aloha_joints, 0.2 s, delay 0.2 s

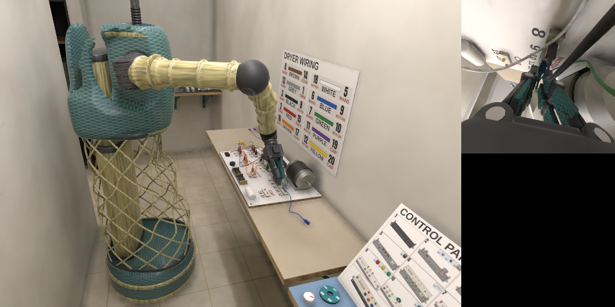R joints 98 29 44 105 64 94 -21, 707 -287 916, 19 -75 -64, 97 24 0, 11. Torso joints 798. Base. Camera 442 -1426 1589, 3 89 -45, 100 -2 3
[1.716, 0.498, 0.773, 1.836, 1.121, 1.644, -0.364, 0.10, 0.798, 0.000, 0.000, 0.000]

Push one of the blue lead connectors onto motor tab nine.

[1.716, 0.490, 0.782, 1.842, 1.129, 1.653, -0.358, 0.08, 0.796, 0.000, 0.000, 0.000]
